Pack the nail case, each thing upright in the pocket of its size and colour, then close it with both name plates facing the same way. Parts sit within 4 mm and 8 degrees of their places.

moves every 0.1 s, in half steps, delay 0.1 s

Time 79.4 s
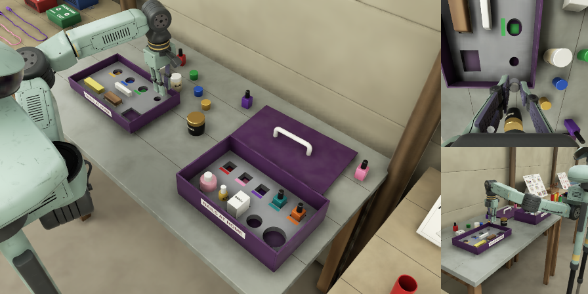C546 R456713519500600500569500573020e383663468

R474538525
R486532515
R494518505
hold
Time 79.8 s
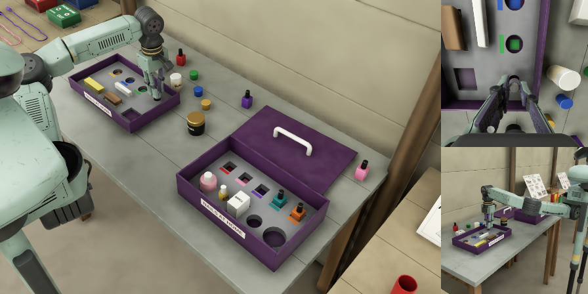C546 R450721524500600500569500573020e380668468

hold
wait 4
R502500499
hold
hold
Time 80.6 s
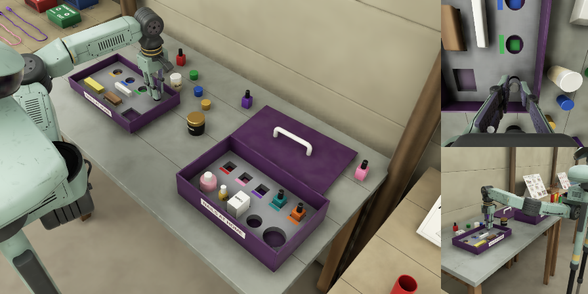C546 R451721524500600500569500573020e380668468

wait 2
R498502501
R498506501
R498510501
R500512500
R500512500
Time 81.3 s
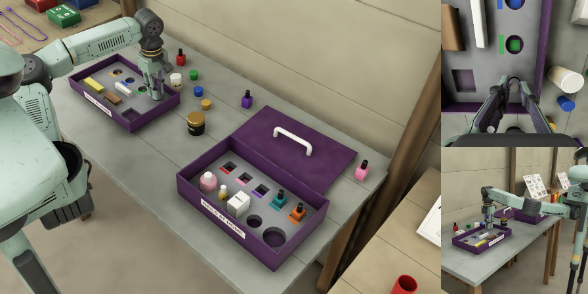C546 R450722524500600500569500573020e380669468

R500512500
R500510500
R500506500
hold
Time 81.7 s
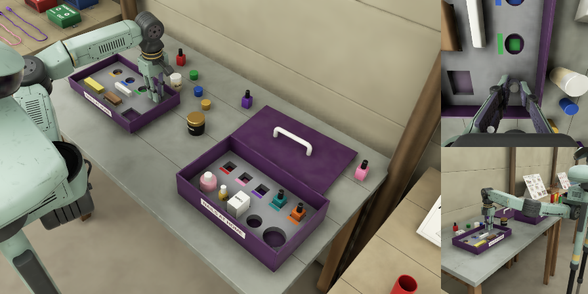C546 R450724524500600500569500573020e380670468

hold
R500500500500500500511
hold
hold
hold
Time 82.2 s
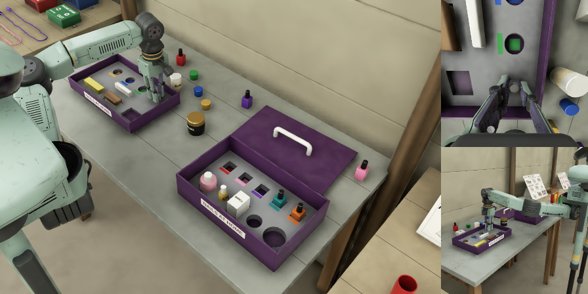C546 R450725524500600500569500573027e380670468

hold
hold
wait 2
R500482500
R501462502
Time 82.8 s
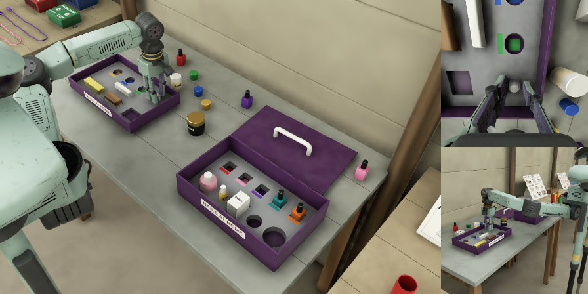C546 R450725524500600500569500573031e380670468

R511450504
R523454509500500500519
R548464519
R573480527500502500500
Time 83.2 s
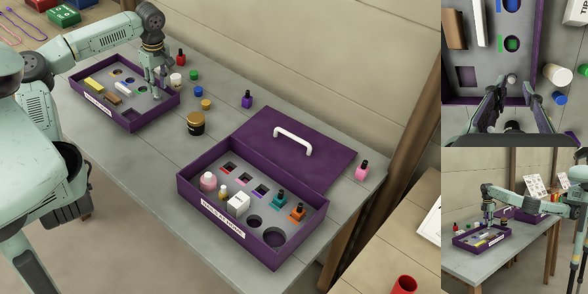C546 R453716525500600500569500573031e383665468

R591496533
R597506536500500500500
R590516534
R580522532
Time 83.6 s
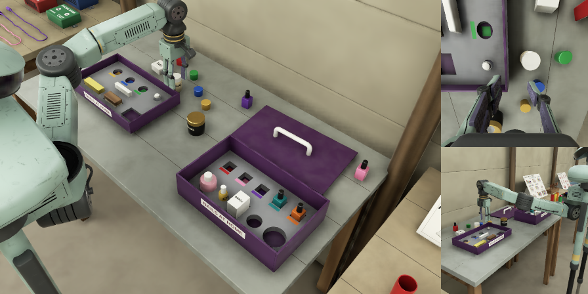C546 R472714532500600499569501572050e407666475

R561524525
R544522518
R525514510
hold
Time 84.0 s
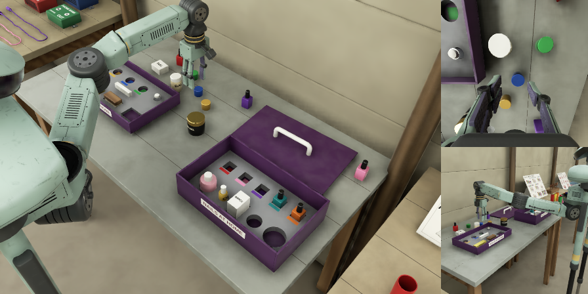C546 R483718536500600499569501572050e418668476

hold
hold
R500522500500500500491
R499542498
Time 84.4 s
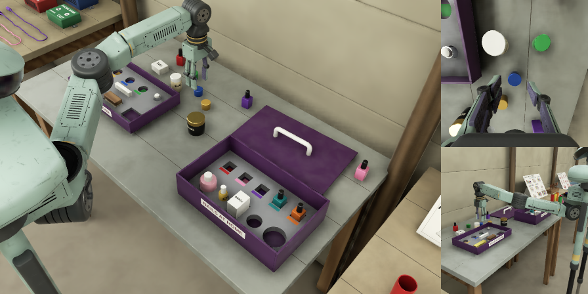C546 R484719537500600500569500572050e419669476

R499546498
R500534500
hold
R500506500
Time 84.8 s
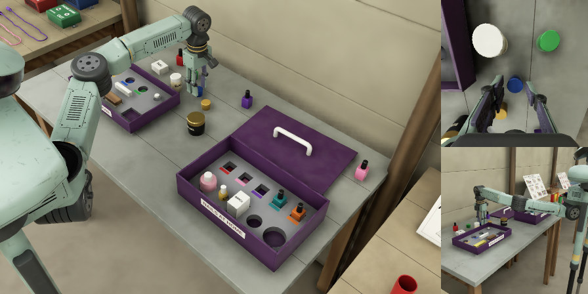C546 R484727537500600500569501572041e417673477

R500500500
R500500500500500500485
hold
hold
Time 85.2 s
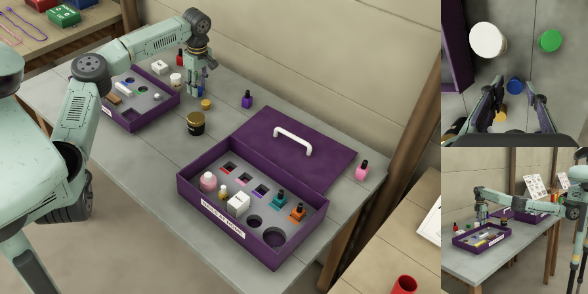C546 R484727537500600500569501572037e417673477

hold
hold
hold
R500500500500500500495
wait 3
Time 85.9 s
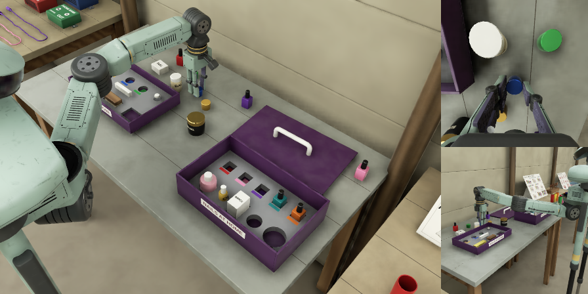C546 R484727537500600500569501572030e417673477

hold
R500478500
R500456500
R496434501
R486428502
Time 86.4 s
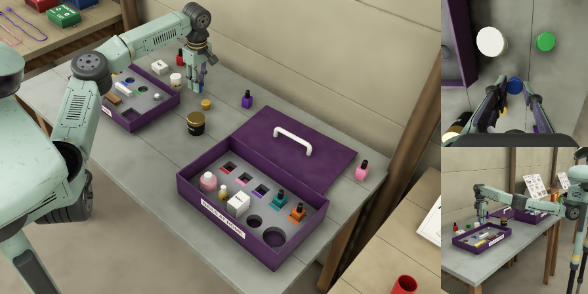C546 R484721537500600500569500572030e418671476

R462434508
R435452513500500500500
R409474520
R393490523
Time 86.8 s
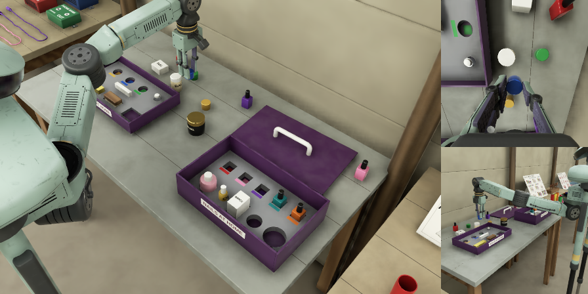C546 R475709539500600500569500572030e415665475

R389500524
R388504522
R386506524
R390508523
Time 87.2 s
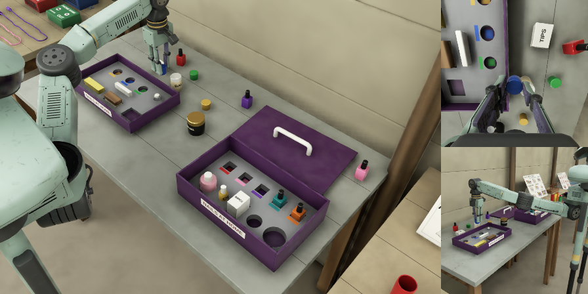C546 R451709544500600500569500572030e399664473

R393514523
R402522521
R419534516
R445540510
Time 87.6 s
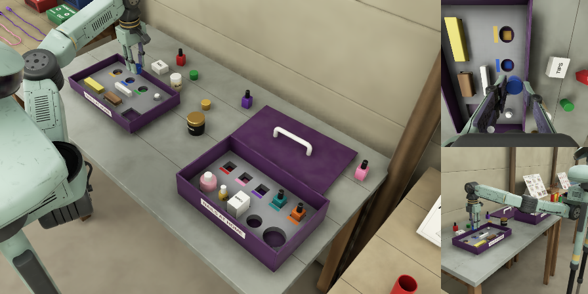C546 R428714549500600500569500572030e386667470

R471538506
R487534503
R496520501
hold
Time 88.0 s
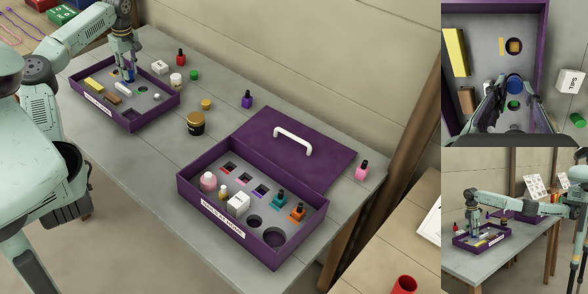C546 R424721549500600500569500572030e383670469

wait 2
R500502500
R500504500
R500508500
R500510500
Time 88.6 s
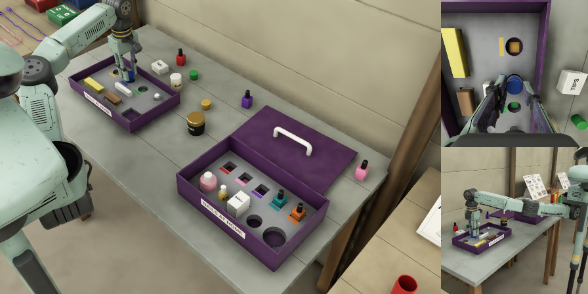C546 R424721549500600500569500572030e383671469

R500512500
R500512500
R500512500
R500508500
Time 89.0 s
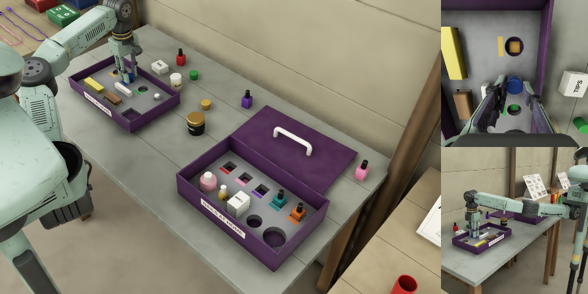C546 R424723549500600500569500572030e383672469

hold
hold
R502500499500502500511
hold
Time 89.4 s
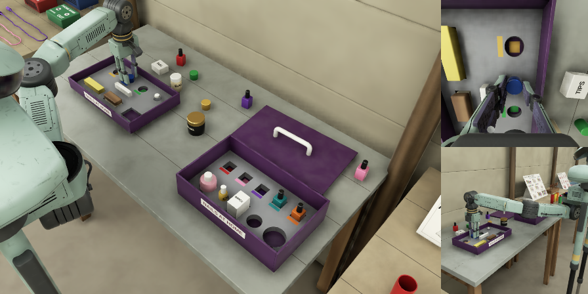C546 R424724549500600500569500572031e382672470

R500500500
hold
hold
hold
R502480499
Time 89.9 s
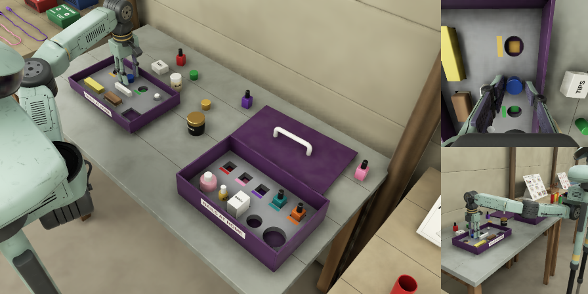C546 R424724549500600500570500572041e382672470

R504460499
R516450500
R531456497500500500515
R562468492
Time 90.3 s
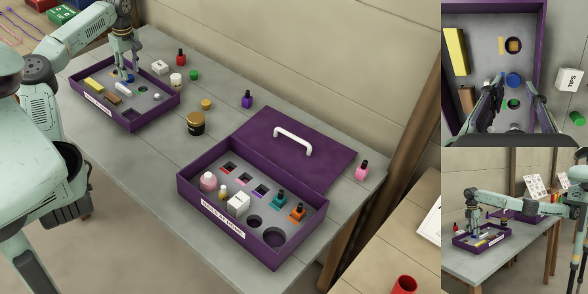C546 R425718549500600500570500572041e384669470

R590482489
R607492487
R612494486
R605496487
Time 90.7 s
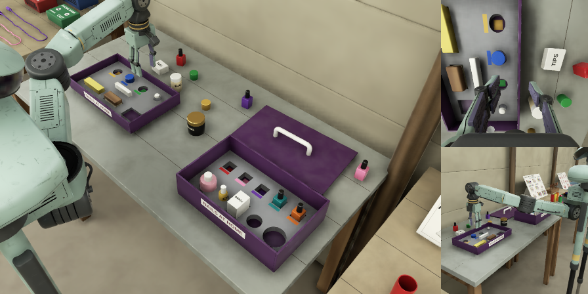C546 R442713547500600500570500572056e394666472

R590498489
R572502491502500499500
R556504494
R529504497
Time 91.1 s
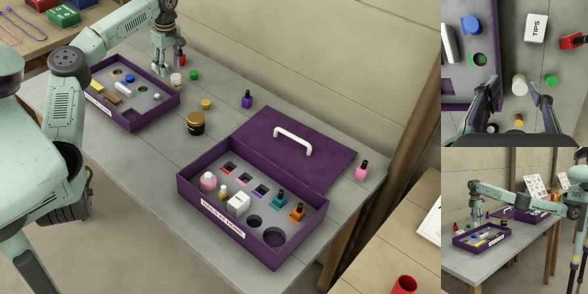C546 R461713545500600500570500572056e406666475

R511502498
hold
hold
R500516500
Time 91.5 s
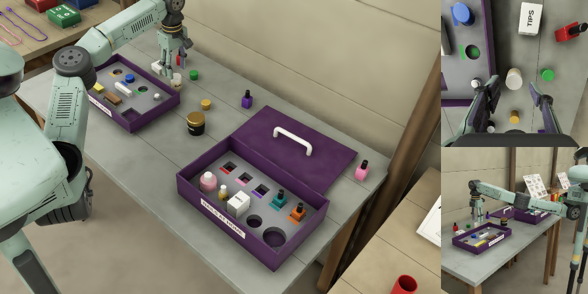C546 R465713544500600500570500572056e408667475

R500532500500500500491
R500540500
R500538500
R499530498
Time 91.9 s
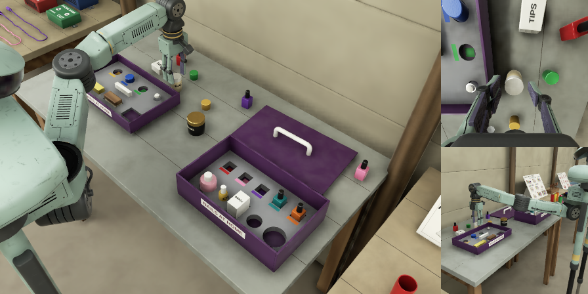C546 R465719544500600500570500572049e407669475

R500522500
hold
hold
hold
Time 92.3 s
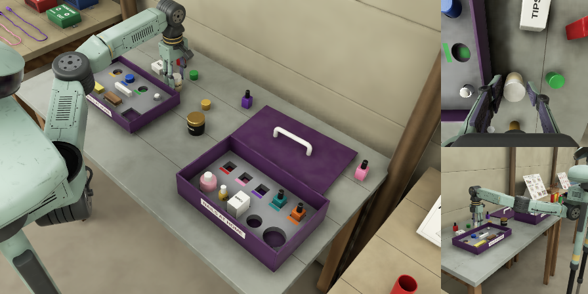C546 R465723544500600500570500572047e406671476

R500500500500500500485
hold
hold
hold
hold
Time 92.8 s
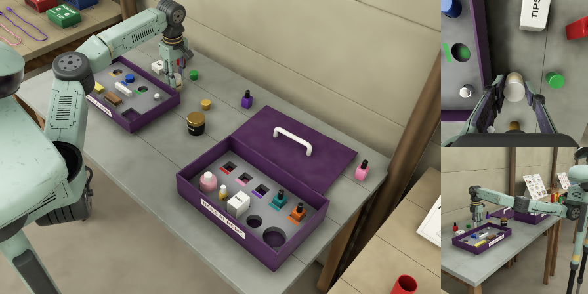C546 R465723544500600500570500572037e406671476

hold
R500500500500500500494
hold
hold
hold
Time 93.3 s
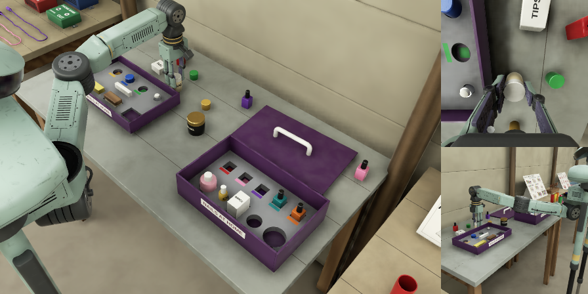C546 R465723544500600500570500572036e406671476

hold
R503482492
R507460481
R516440463
R524430445
